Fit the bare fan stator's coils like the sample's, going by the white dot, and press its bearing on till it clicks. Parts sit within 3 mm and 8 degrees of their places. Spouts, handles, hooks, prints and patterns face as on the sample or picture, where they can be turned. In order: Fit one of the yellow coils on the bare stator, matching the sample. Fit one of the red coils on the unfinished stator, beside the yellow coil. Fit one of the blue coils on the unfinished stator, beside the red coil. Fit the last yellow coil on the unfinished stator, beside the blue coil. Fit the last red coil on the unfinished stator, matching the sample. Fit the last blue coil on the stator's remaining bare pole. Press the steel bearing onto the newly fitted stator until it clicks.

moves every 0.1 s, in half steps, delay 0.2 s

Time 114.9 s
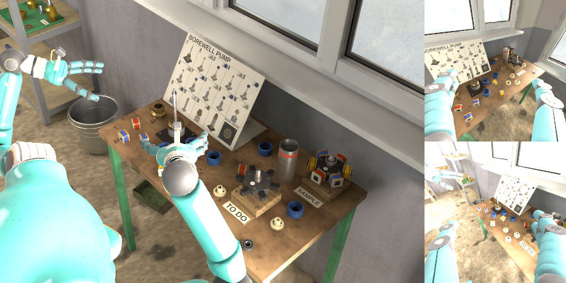C542 R478699469491542590600502509126t500425646i512574647m488574647e510741392 L416710549593536508507502400126t500575645i512426647m488426647e339754514

hold
B502499505
B508495517
B517491532
B525487547
B531484559
B535483567
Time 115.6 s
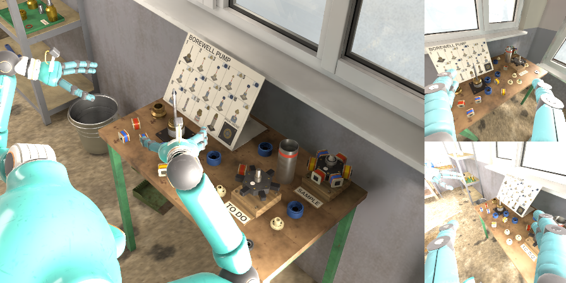C542 R479699474485542590599502515126t500425646i512574647m488574647e515740397 L411709549592536514514502401126t500575645i512426647m488426647e337754510

B537482570
B536482569
B533484563
B528486554
B521489542
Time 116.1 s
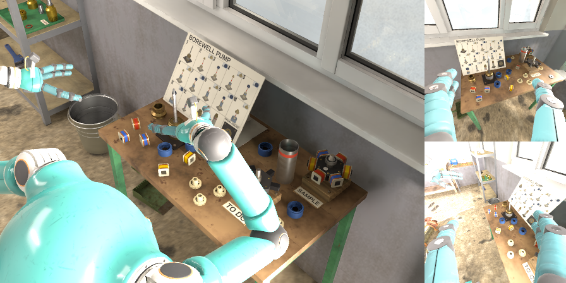C542 R481699491463542583592502540126t500425646i512574647m488574647e534740425 L397710547586536537538502408126t500575645i512426647m488426647e334754492

B514493527
B506497511
hold
hold
hold
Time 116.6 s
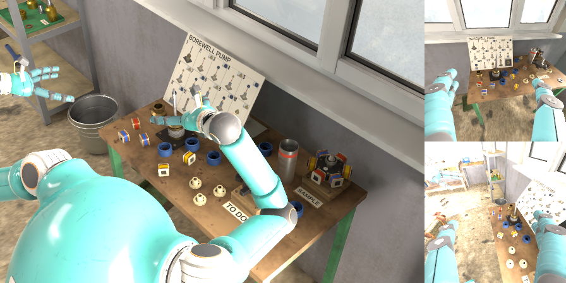C542 R480699500454542578587502550126t500425646i512574647m488574647e541740443 L391710546581536546548502412126t500575645i512426647m488426647e334754481

hold
hold
hold
hold
R508506504498502500500t500508500i500492500m500492500
R518512507494504500500t500512500i500488500m500488500
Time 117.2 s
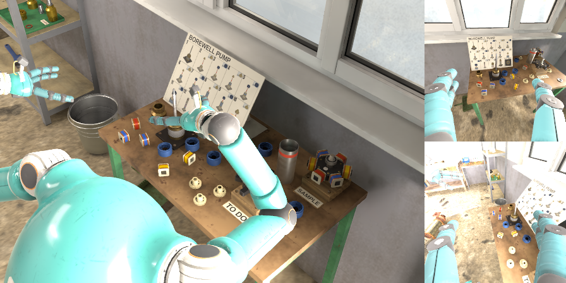C542 R480699499454542579587502549126t500425646i512574647m488574647e541741442 L390710545581536546548502412126t500575645i512426647m488426647e334754482

R537524514488508499500t500511500i500489500m500489500
R551534519482510499500t500509499i500490499m500490499
R567544526476514499500t500507500i500490500m500490500
R580550532472518499500t500506500i500496500m500496500
R586552534472522497500t500506500i500496500m500496500e542484468
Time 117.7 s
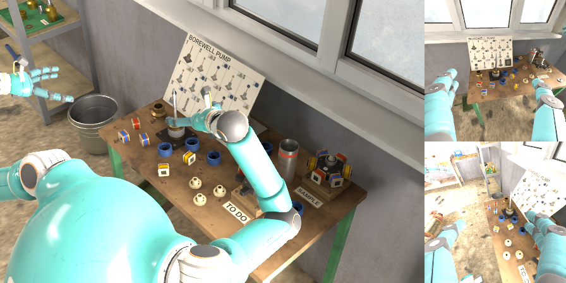C542 R489706502459550576590507543103t500439646i512559647m488559647e543742440 L390710545581536546548502412126t500575645i512426647m488426647e334754482

R586554534474524497500t500502501i500495500m500495500e544480468
R586552534476524497500t500498500i500498500m500498500
R584554536476524497500t500501500i500499500m500499500
R584552536476526495500t500509500i500493500m500493500
R584554534478526495500t500503500i500500499m500500499
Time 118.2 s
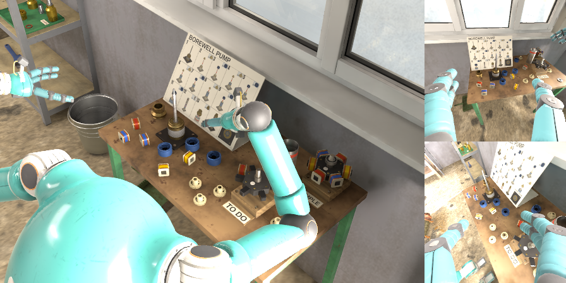C542 R513720511475569568597514521093t500443646i512552647m488552647e552739432 L390710545581536546548502412126t500575645i512426647m488426647e334754482

R584554534480528493500t500506500i500496500m500496500
R584554536482528493500t500497499i500504500m500504500
R582554536484528493500
R582556536484528493500
R582558536486528493500
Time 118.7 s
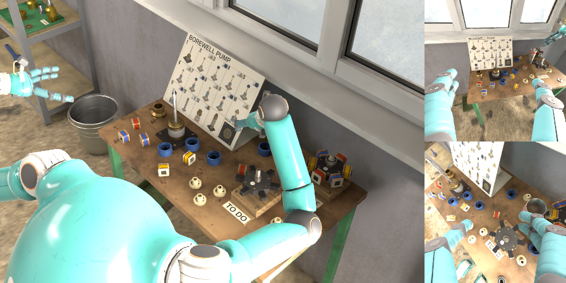C542 R537736520494582557599511494085t500448646i512551647m488551647e554737431 L390710545581536546548502412126t500575645i512426647m488426647e334754482

R578558534487526491500
R566552531489524491500
R553544525492520492500
R537534518496514496500
R521522511498508496500
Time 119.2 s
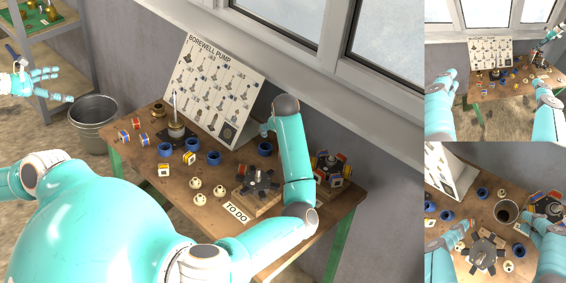C542 R558751528512589545595502469090t500446645i512553647m488553647e553734435 L390710545581536546548502412126t500575645i512426647m488426647e334754482

R506510504500504498500
hold
hold
hold
R504518506t500511500i500492500m500492500
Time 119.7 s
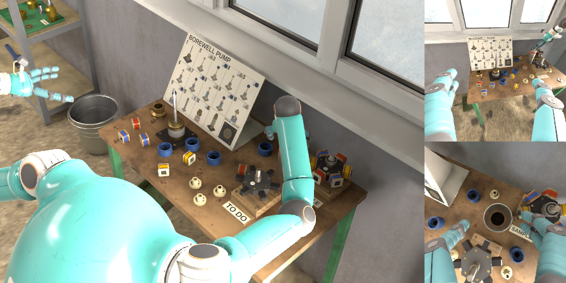C542 R562755529516589542593500464090t500446645i512553647m488553647e551734436 L390710545581536546548502412126t500575645i512426647m488426647e334754482

R509536510t500515500i500488500m500488500
R509546510t500513500i500488500m500488500
R506542508t500506500i500488500m500488500e498512496
R502532504t500502500i500488500m500488500
R500516502t500502500i500495500m500495500
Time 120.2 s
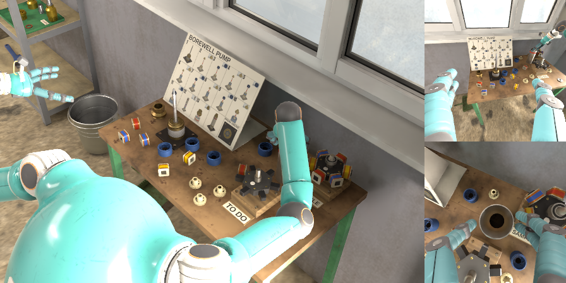C542 R563762531516589542593500464066t500459645i512542647m488542647e550736436 L390710546581536546548502412126t500575645i512426647m488426647e334754482

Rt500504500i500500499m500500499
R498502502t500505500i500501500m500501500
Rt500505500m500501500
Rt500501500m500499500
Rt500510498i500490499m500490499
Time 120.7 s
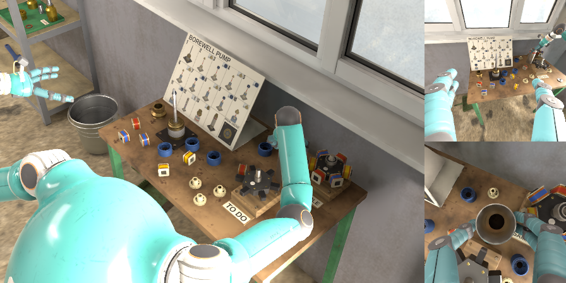C542 R564766531516589542593500464058t500463646i512537646m488538646e550737436 L390710545581536546548502412126t500575645i512426647m488426647e334754482

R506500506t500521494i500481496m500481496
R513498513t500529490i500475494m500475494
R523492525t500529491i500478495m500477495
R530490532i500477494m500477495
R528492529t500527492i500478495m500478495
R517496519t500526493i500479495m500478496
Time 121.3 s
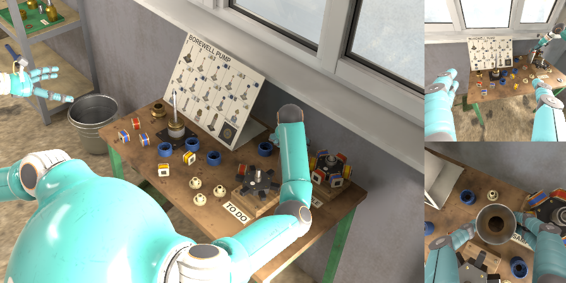C542 R566765534516589542593501464053t500465645i512535646m488536646e549735438 L390710545581536546548502412126t500575645i512426647m488426647e334754482

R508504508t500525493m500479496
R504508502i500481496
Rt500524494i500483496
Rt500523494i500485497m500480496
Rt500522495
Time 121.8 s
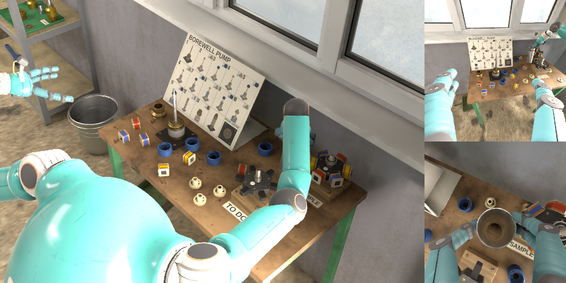C542 R570764538516589543593501464052t500465645i512533646m488536646e546730442 L390710545581536546548502412126t500575645i512426647m488426647e334754482

hold
Rt500516497i500489498m500485498
Rt500506499i500496499m500495499
Rt500499500i500501500m500501500
Rt500498500i500502500m500502500
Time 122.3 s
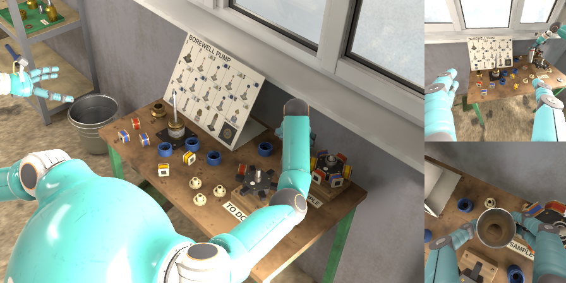C542 R570764538516589543593500464053t500465645i512533646m488536646e546730442 L390710545581536546548502412126t500575645i512426647m488426647e334754482

Rt500497500i500503500m500503500
Rt500497500i500504500m500504500
Rt500491500i500511500m500509500
Rm500507500
R500500500t500493500
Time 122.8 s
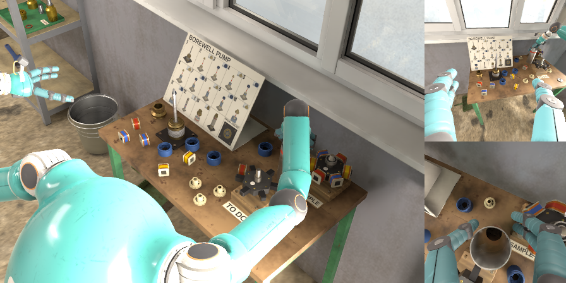C542 R570765538516589542593500464059t500462645i512536646m488539646e546731442 L390710546581536546548502412126t500575645i512426647m488426647e334754482

hold
hold
hold
R500498500
R500492498
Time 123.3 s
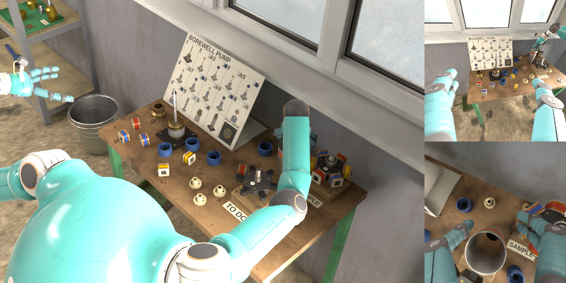C542 R570765538516589542593500464076t500453645i512545646m488546646e546731442 L390710545581536546548502412126t500575645i512426647m488426647e334754482

R498482496
R498466492
R497456490
R498462492
R498476494
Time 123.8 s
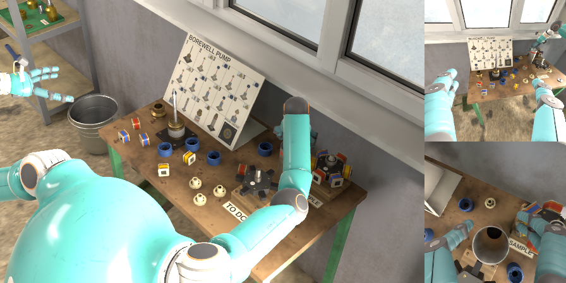C542 R570761537516589543593500464076t500453645i512545646m488546646e547729442 L390710546581536546548502412126t500575645i512426647m488426647e334754482

hold
hold
R500500500
hold
R500498500t500505500i500495500m500495500 Lt500496500i500504500m500504500
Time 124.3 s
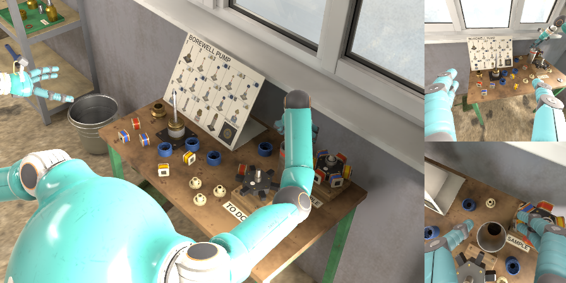C542 R569755536516589542593500464076t500453645i512545646m488546646e548727441 L390710545581536546548502412126t500575645i512426647m488426647e334754482

R496492502500496500500t500506500m500494500 L504506506500500502500t500488500i500512500m500512500
R488484505498492500500i500495500 L509516512498500504500t500488500i500512500m500512500
R470476508498486498500t500503500 L515528523496502508500t500490500i500511500m500511500
R451472513498480498500t500510499i500492500m500492500 L522542533495502512500t500493500i500511500m500511500
R427480518496472500500t500503500i500497500m500497500 L530556544493502518500t500494500i500511500m500511500
R409490519496466500500t500500501i500499500m500500501 L537566552493504522500t500494500i500511500m500511500
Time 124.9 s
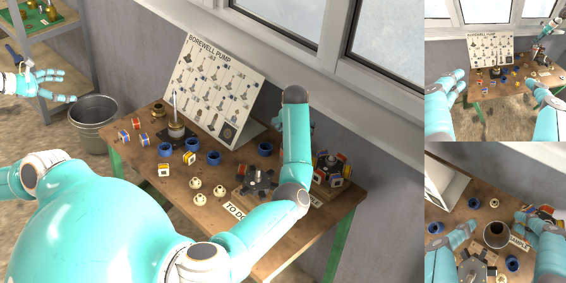C542 R565751537513589543596499471065t500459645i512540646m488540646e548725443 L393714549580540544547503412105t500562646i512440647m488440647e335754482

R403506517496464498500i500502500e477502517 L539570556491504522500t500494500i500511500m500511500
R405518515496464498500m500502500e477508515 L541572556491504522500t500493500i500511500m500511500
R407528513498464500500t500499500e475516513 L543572556491504522500t500492500i500510500m500510500
R408534511498464502500 L541574556489504525500t500491500i500505500m500505500
R410538511500464502500 L541572556489504525500t500491500i500503500m500503500
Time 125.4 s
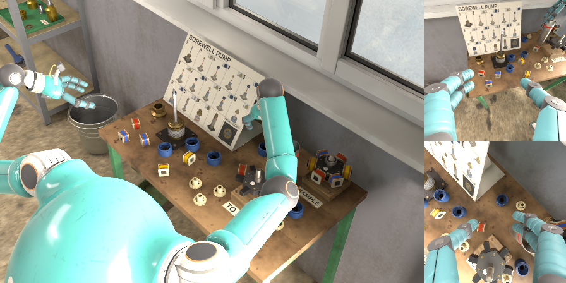C542 R540752542501591542600498503061t500460646i512538646m488539647e541725448 L403733563571559538543506410079t500552646i512456647m488456647e336750490

R414544509500464502500 L543574556489506523500t500496500i500500499m500500499
R416544508500464504500 L543574556489506523500t500497499i500507499m500507499
R418544508502464504500 L543572556489506523500i500501500m500501500
R418546508502464504500 L545572556489506523500t500494499i500504500m500504500
R420546508504464504500 L545574556487506523500t500497500i500498500m500498500
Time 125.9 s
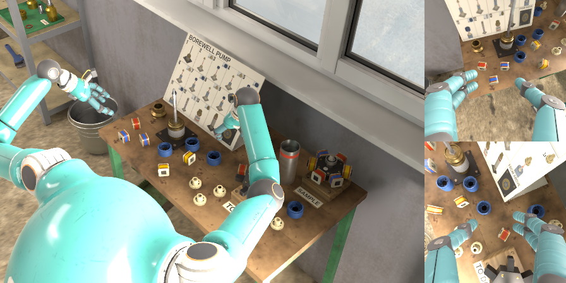C542 R516763545485591539593500536062t500460646i512538646m488539646e533731451 L415754578558577527537505407063t500543646i512463646m488463646e340741504

R420546508504464506500 L545572556487506523500i500498500m500498500
R424546508504466506500 L543570554489506521500e576496566
R432540508506470506500 L539560548491506517500e577512554
R442534507506474504500 L532550538493506512500
R460524504504482504500 L521532527495504510500
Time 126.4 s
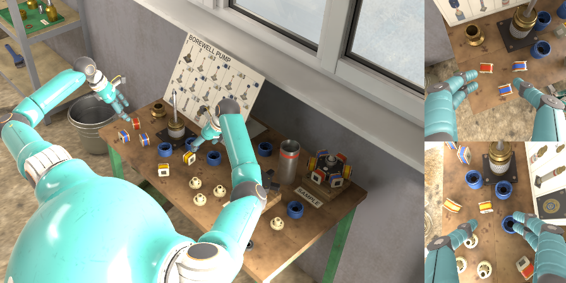C542 R494775548469588535576501565062t500460646i512538646m488539646e523736454 L426773593541590515531502405061t500540645i512461646m488461646e356734523

R476516501502490502500 L513520515496502506500
R490508501502496502500 L506508506
R496502500
R500500500500500500500 L500502500
hold
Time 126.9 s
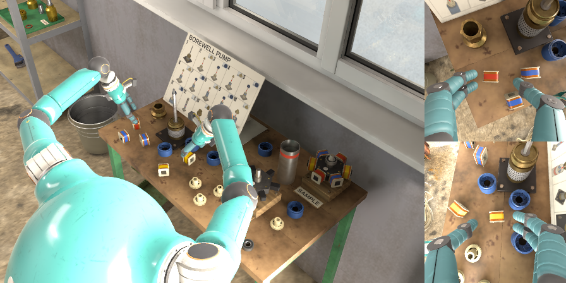C542 R486780549463587533568501573062t500460646i512538646m488539646e518738456 L429780598536593510528500404062t500540645i512461646m488461646e368736530

R500504502t500504500i500496500m500496500
R498522504t500512500i500488500m500488500
R494542508500500498500t500512500
R494554508t500512500i500488500m500488500
R494554506498500498500t500508500m500492500
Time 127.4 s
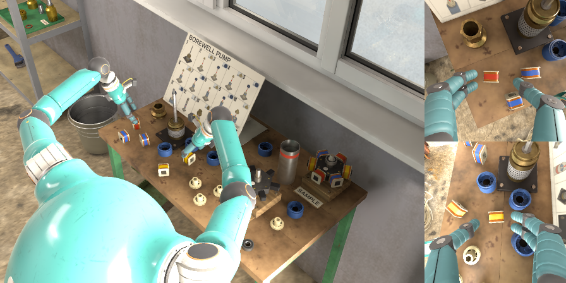C542 R486783549463587533568501573049t500466646i512532647m488533646e517738456 L429780598536593511528500404062t500540645i512461646m488461646e368736530

R498542504t500508498i500494499m500495499
R498522502t500501500i500501500m500498500
Rt500505498i500497499m500497499
Rt500515495i500488497m500489497
Rt500525489i500479493m500482494
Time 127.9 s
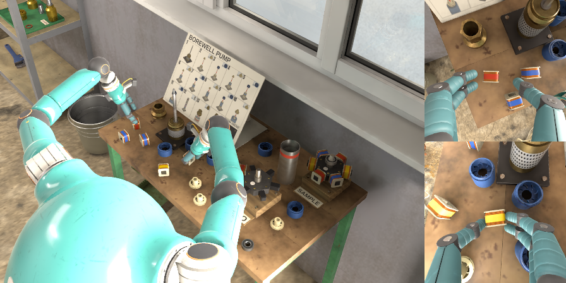C542 R485793551464587532568501574032t500476645i512526646m488524646e511739457 L429780598536593511528500404062t500540645i512461646m488461646e368736530

Rt500527488i500476492m500480493
hold
R502492500t500525489
R508480500500498498500t500524490i500477492
R522460497500496498500t500523490m500481493
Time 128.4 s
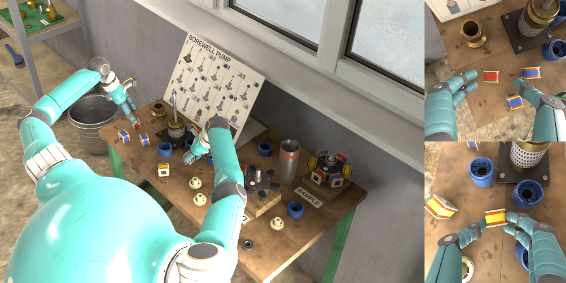C542 R485793551464588532568501573027t500479644i512525646m488522646e511739457 L429780598536593511528500404062t500540645i512461646m488461646e368736530

R536446492500494498500
R555438485498494498500
R569434478498492496500t500522491i500478492
R577434472498492496500m500482493e561476487
R580438468498492498500e563476483
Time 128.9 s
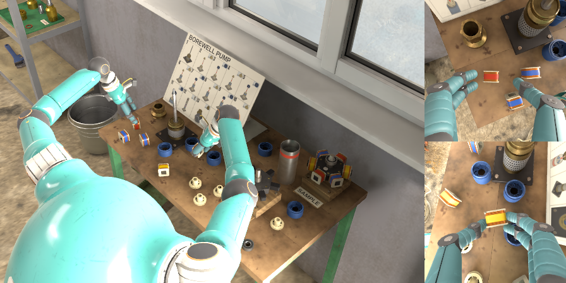C542 R495781548465589530565500576028t500479644i512525646m488522646e518736456 L429780598536593511528500404062t500540645i512461646m488461646e368736530

R582444462496492498500
R582448460496492498500
R582452456498492500500
R584458452498492500500
R585464449498492500500
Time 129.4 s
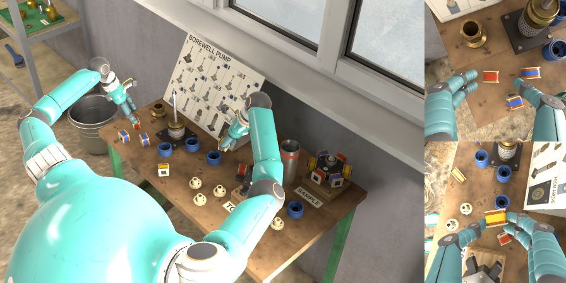C542 R517765538464590525559500581028t500479644i512525646m488522646e534731451 L429780598536593511528500404062t500540645i512461646m488461646e368736530

R585466447500492500500
R585474443500494500500
R585480439500494500500
R583490438500492502500t500521492
R583500436500492502500
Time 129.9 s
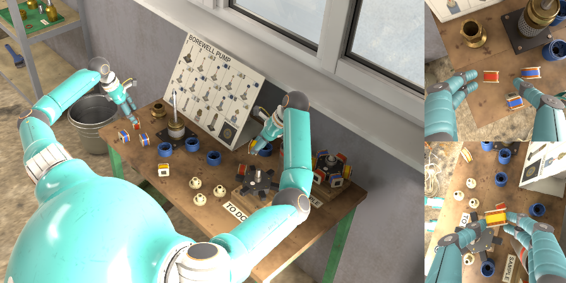C542 R539756523463590523553501585028t500479644i512525646m488522646e548729441 L429780598536593511528500404062t500540645i512461646m488461646e368736530

R579516434500494504500
R571532434500494504500
R557556441500494504500e529528444
R540574454502494502500
R519578473502494502500
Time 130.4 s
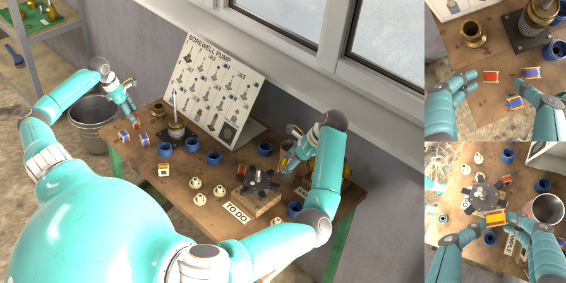C542 R560760505458588521548501588028t500479644i512525646m488522646e559732428 L429780598536593511528500404062t500540645i512461646m488461646e368736530

R503568488502496502500t500520492i500479493
R496550496500498502500
R494530498 L500500500
R496514500
hold
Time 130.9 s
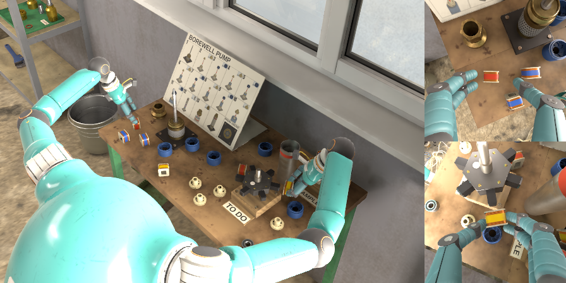C542 R563777499456587521544501590028t500479644i512525646m488522646e560741420 L429780598536593511528500404062t500540645i512461646m488461646e368736530

hold
hold
R494496500502500500500 L502520506t500492500i500508500m500508500
R488494501504500498500 L505540510502498500500t500488500i500512500m500512500
R484496503 L505552510t500488500i500512500m500512500
R482498505502502500500 L502548508t500488500i500512500m500512500
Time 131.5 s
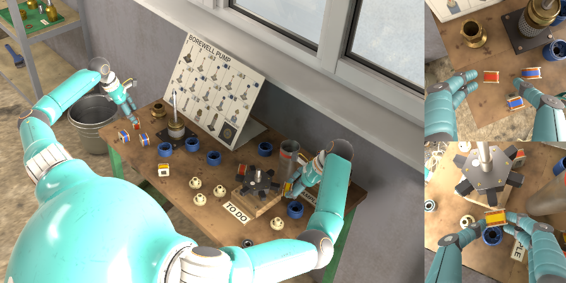C542 R562778499456587521544501590028t500479644i512525646m488522646e560742419 L430781599536593511528500404059t500539645i512462646m488462646e369737530

R480502507 L502534506t500497500i500502500m500502500
R480502507 L502518504t500488497i500509498m500509498
R480498507 Lt500479492i500516495m500516495
R474498509 Lt500472487i500522492m500522492
R470500510 L498502500t500474489
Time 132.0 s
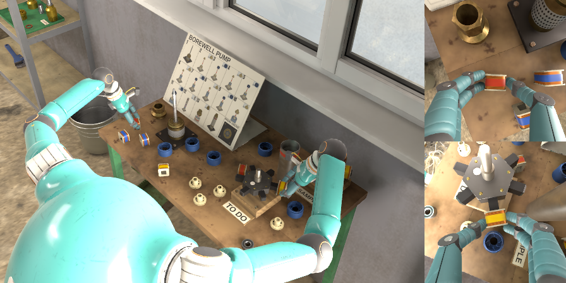C542 R558778500457587523546499589028t500479644i512525646m488522646e559744418 L431791601536593512529501404033t500525645i512475646m488475646e371741529

R470500510500498502500 Lt500474488i500522492m500522492
R472498509 Lt500474489
R472498509
R472500509
R476500509t500519493 L498502500
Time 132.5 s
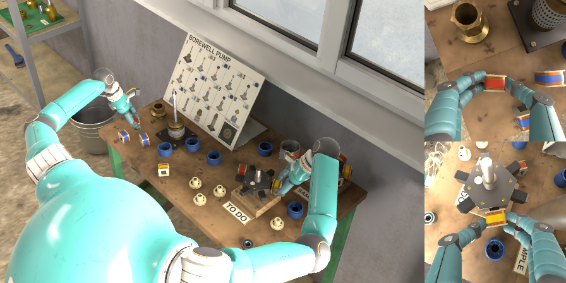C542 R554778502457588523546499589028t500479644i512525646m488522646e558745419 L431792601536593512529501404029t500523644i512476646m488476646e371741529

R478498507
Rt500522491i500481494m500484494
hold
hold
R484500507t500511496i500490497m500491497 L500492498500498500500
R490500505t500499500i500499500m500499500 L506480492
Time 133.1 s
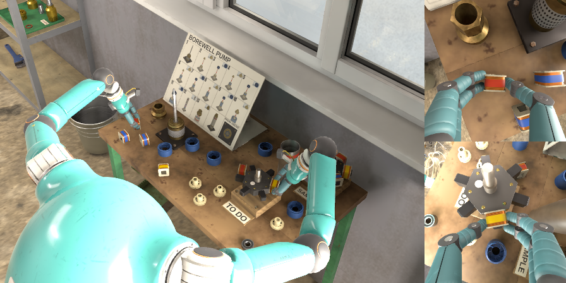C542 R553778502458588523546499589028t500479644i512525646m488522646e558746419 L431792601536593512529501404029t500523644i512476646m488476646e371741529

R494500502t500498500i500501500m500501500 L517462479500498500500
R498498502t500497500i500502500m500503500 L530448464500496500500
R500496500500500500500t500497500i500503500m500505500 L546440452500494500500e490488499
R502492500500500496500t500491501i500508500m500510501 L559438441500494500500
R510490495502502492500t500485501i500512500m500518501 L569444434500492500500
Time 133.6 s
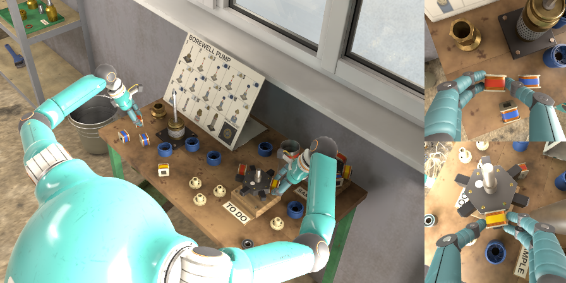C542 R553778502457587523545499589032t500476644i512527647m488523646e558746420 L435783595535593513532502405029t500523644i512476646m488476646e368738529

R518486491501504490500i500510500m500514501 L577450434500492498500
R527484487499506486500t500491500i500506500m500508500 L583458436500492498500
R535486484499506484500 L585464437500492500500e547508520
R541490480501508482500 L589470439500492500500e561514521
R545492478501510480500 L593476441498492498500e569514520
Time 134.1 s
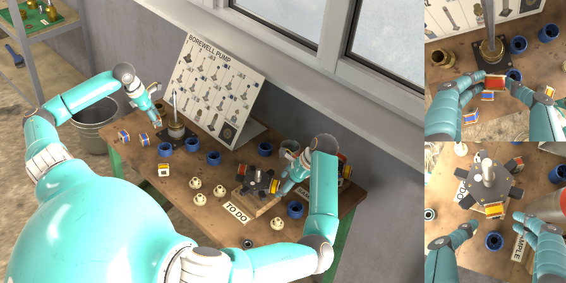C542 R557774500466591524548495588061t500461645i512538647m488539647e560744417 L456769577535592517539502408029t500523644i512476646m488476646e371736531

R547494477501510478500 L595480443500492498500e579512520
R545500478501508478500 L597488445500492500500e587514517
R545502476503508480500 L599492447500492500500e595514513
R547502475503510480500 L600494451500492500500e598512507
R547506475503510480500 L600498453500492500500e602508499
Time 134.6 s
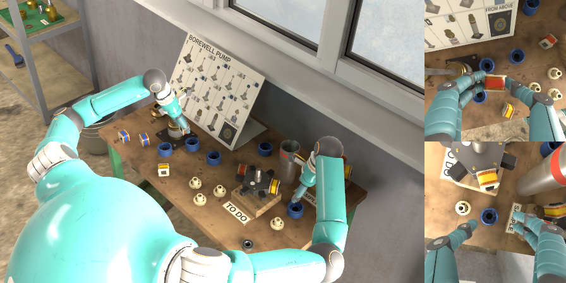C542 R570773494487595527553484583062t500460645i512539647m488539647e564742410 L481764561534592519546502411029t500523644i512476646m488476646e391740536

R545510476503508480500 L602502455498492500500e602506493
R545510476503508480500 L604506456498490498500e601504487
R545514474503510480500 L604512456500490500500e601502483
R545512474503510478500 L602512459500492500500e601498477
R543514474503510480500 L602514459500492500500e598496469
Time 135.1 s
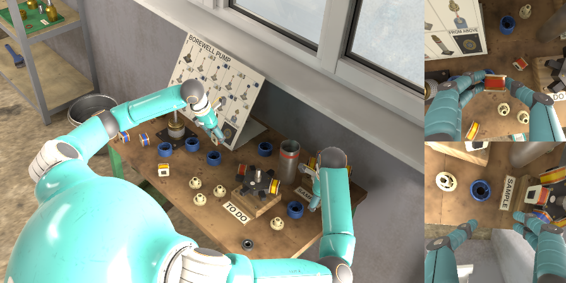C542 R583775487507595529556472578062t500460645i512539647m488539647e567742401 L509765549532592521554501416029t500523644i512476646m488476646e419742535

R541508478505508482500 L604516460500492498500
R537506478505508482500 L602520461500492498500
R529506482503506486500 L600524459498490500500
R525502487503506488500 L596526455498492500500
R518502491 L580528454500494500500
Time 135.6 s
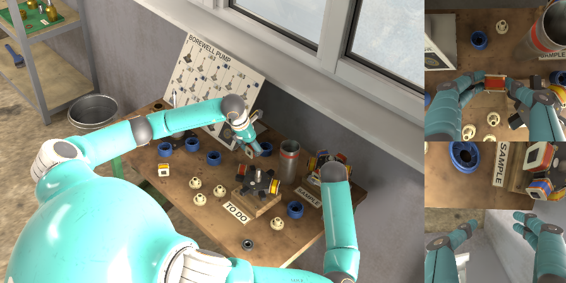C542 R594778481527591531556459572062t500460645i512539647m488539647e568743391 L537770537530592523560500420029t500523644i512476646m488476646e446740526

R510500493502502496500 L560526457500494500500
L536520466500496498500e532504464
L515514475500498498500
L503508486
L500502496
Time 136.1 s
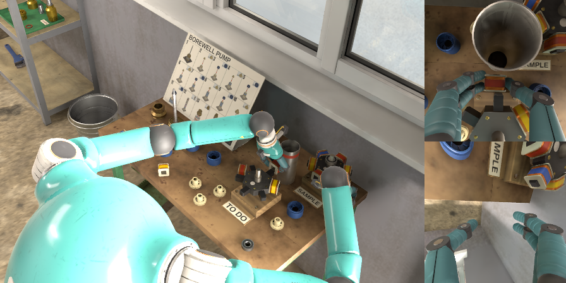C542 R598778479532589532555455570062t500460645i512539647m488539647e568744388 L553776526529593524564500424029t500523644i512476646m488476646e463737513

hold
hold
L498500498502498500500
L498502496504496500500
L496502494504496500500
L491500490
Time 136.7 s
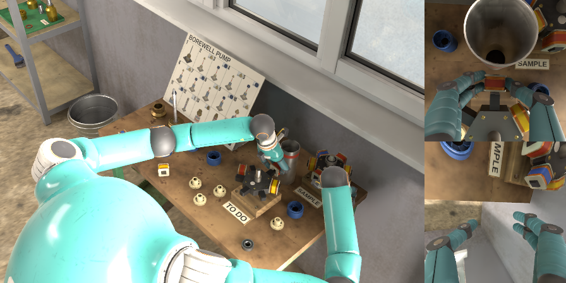C542 R598778479532589532555455570062t500460645i512539647m488539647e568744388 L553777525529592525565500424029t500523644i512476646m488476646e463738512

L485500489
L483500487
L481500485
R500500500 L479502483
L483502485
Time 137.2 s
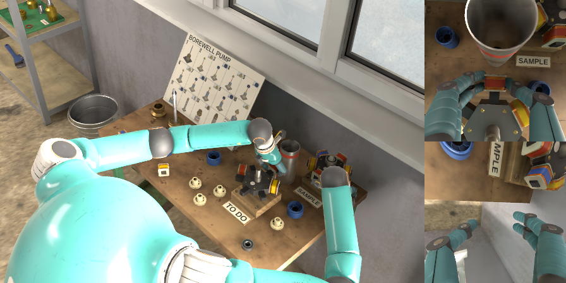C542 R598778479532589532555455570062t500460645i512539647m488539647e568743388 L551777523529592527566501425029t500523644i512476646m488476646e461740513

hold
hold
hold
L498502498t500486496i500511497m500511497
L500502500t500501500i500501500m500501500
Lt500501500i500499500m500499500
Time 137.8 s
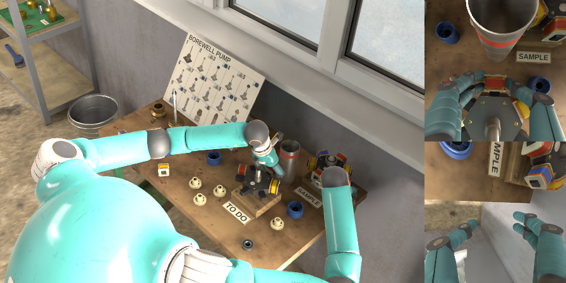C542 R598778479532589532555455570062t500460645i512539647m488539647e568744388 L549777521529592527566501425029t500523644i512476646m488476646e460741513

L502502502498502502500t500502500i500497500m500497500
L508500508498508506500t500502500
L517498515499514510500i500498500m500498500
L519498517499518512500i500499500m500499500
L519498517499518512500t500501500
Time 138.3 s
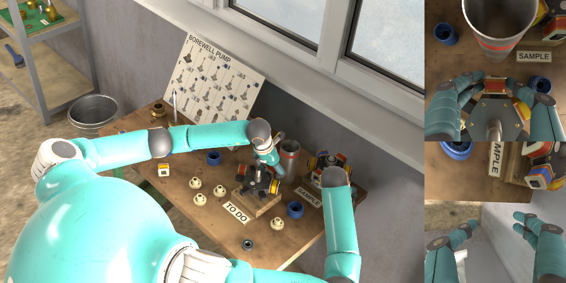C542 R598778479532589532555455570062t500460645i512539647m488539647e568744388 L550777522527593525563503423036t500527645i512473646m488474646e461740513

L519496517499518512500t500502500i500499500m500499500
L519496515499516512500
L513498509498510506500
hold
L500502500500500500500
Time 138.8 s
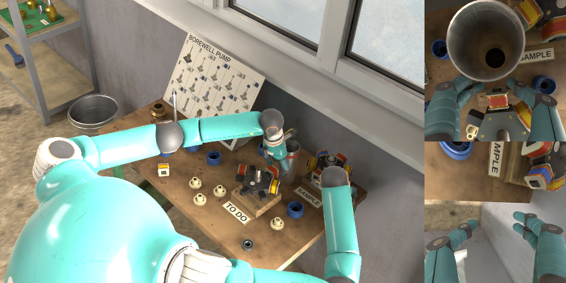C542 R598778479532589532555455570062t500460645i512539647m488539647e568743388 L555776526519596520550508414039t500529645i512472646m488472646e469730508

hold
L500500500m500499500
Lt500497500i500503500m500503500
L498500500500506504500t500489500i500511500m500511500
L498502498498510508500
L500500496498512508500t500489500i500500501m500511500
